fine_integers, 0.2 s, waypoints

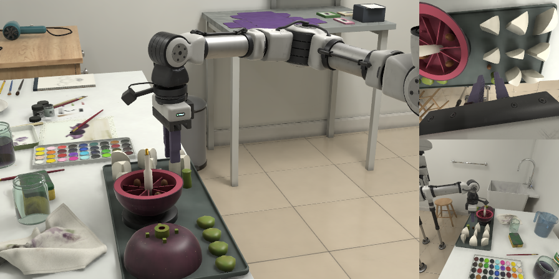R 751 -92 90, 0 0 -100, 37 -93 0, 22. Camera 694 1032 568, -2 -93 -37, -100 2 -1
75083,-9240,9011,30844,5901,46,2189

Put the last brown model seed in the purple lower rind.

75051,-9240,6098,30846,5917,31,2162
